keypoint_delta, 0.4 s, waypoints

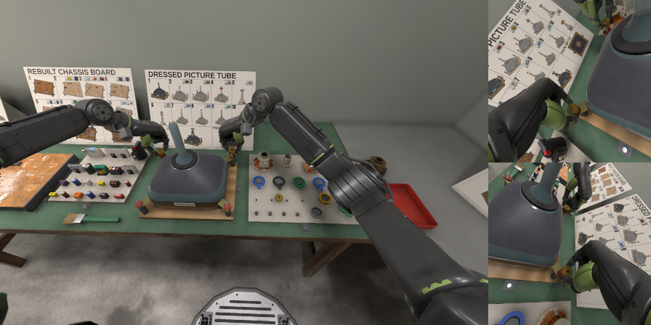R -42 433 465, 0 100 1, -93 0 37, 10, tips 15 29 125, 15 63 126, 6 45 63, -10 43 56, -22 42 51. L -297 448 475, -1 100 1, -67 0 -75, 11, tips 16 -28 124, 15 -62 125, 7 -45 63, -10 -43 56, -22 -42 51. Base. Head 2 47. Camera 524, 0 73 68, 100 0 0

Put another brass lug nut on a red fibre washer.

R499507502489501504508501497t502515495i502486495m500500501r499500500l500500500 L500500501506501507492501491t500484495i502514495m500500500r500500500l500500500 B500500500
